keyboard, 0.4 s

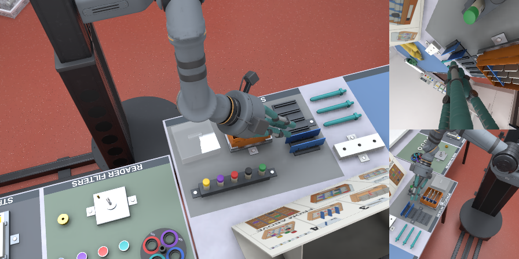R 180 837 537, 73 66 19, -64 75 -17, 14. Camera 924, -5 84 54, 100 6 0

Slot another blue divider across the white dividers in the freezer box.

> d21 f13 w6
